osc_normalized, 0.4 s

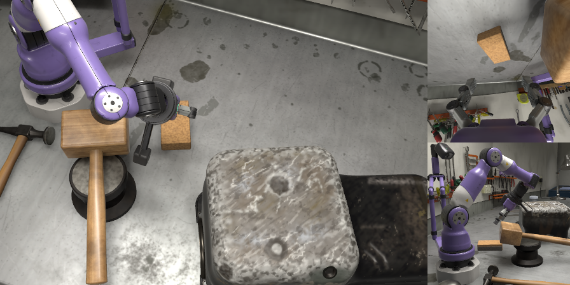R 220 172 1026, -47 33 -82, -63 -78 4, 82. Camera 733 -14 1732, -48 27 -83, 44 90 4

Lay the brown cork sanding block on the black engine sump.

[-0.035, 0.134, -0.255, 0.040, -0.026, 0.383, -1.00]
